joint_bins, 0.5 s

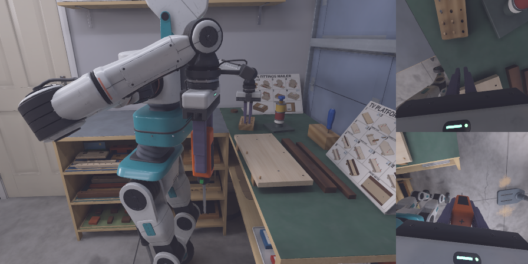R joints 102 92 -74 122 -75 113 33, 298 -421 283, 0 0 -100, -1 -100 0, 42. L joints 77 90 -89 116 85 -80 -62, 345 435 95, 0 0 -100, 100 3 0, 12. Torso joints 388. Base. Camera 412 -894 542, -24 90 -36, 97 25 -2

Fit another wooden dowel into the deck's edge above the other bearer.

128 128 128 128 128 128 128 63 115 144 129 66 144 144 48 30 128 128 128 128
